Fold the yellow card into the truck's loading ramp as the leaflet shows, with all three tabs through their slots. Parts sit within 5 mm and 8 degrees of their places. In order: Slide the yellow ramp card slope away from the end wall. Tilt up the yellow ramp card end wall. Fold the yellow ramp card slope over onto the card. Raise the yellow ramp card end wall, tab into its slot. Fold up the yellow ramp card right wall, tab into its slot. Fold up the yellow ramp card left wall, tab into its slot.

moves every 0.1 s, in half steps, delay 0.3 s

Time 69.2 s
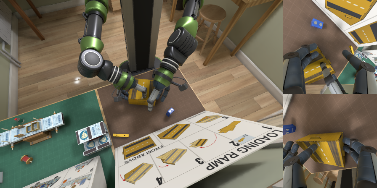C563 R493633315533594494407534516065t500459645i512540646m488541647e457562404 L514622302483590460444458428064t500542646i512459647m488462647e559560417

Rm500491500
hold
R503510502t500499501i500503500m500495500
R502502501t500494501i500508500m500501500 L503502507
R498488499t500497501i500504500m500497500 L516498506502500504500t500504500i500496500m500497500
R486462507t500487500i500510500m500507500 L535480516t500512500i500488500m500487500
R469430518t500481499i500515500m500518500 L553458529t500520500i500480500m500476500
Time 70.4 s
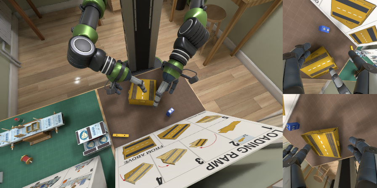C563 R487621318532595494407532517101t500439646i512559647m488557647e457562409 L522615308482590461444458428103t500560646i512441647m488439647e562562425

hold
R497492505
hold
R499500502
hold
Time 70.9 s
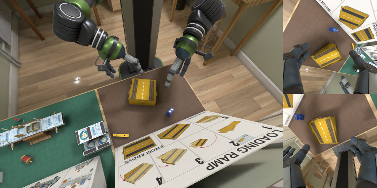C563 R484606328531595494407532517105t500438646i512561647m488561647e458562420 L530604320482590461444458428105t500561646i512439647m488439646e565562440

hold
hold
R499498504 L501500506
hold
hold
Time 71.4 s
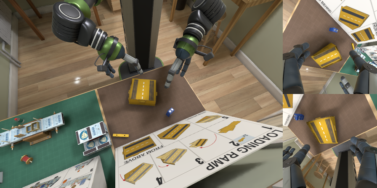C563 R484606328532595494407532517105t500438646i512561647m488561647e458562420 L530604320482590461444458428105t500561646i512439647m488439647e565562440

hold
R501500503
hold
hold
hold
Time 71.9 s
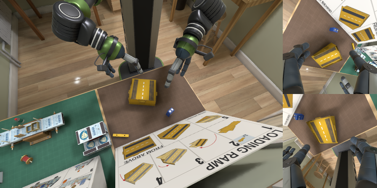C563 R484606328532595494407532517105t500438646i512561647m488561647e458562420 L531605321482590461444458428105t500561646i512439647m488440647e565562440

hold
hold
hold
hold
hold
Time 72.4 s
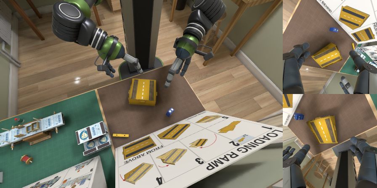C563 R484606328532595494407532517105t500438646i512561647m488561647e458562420 L531605321482590461444458428105t500561646i512439647m488439647e565562440

done
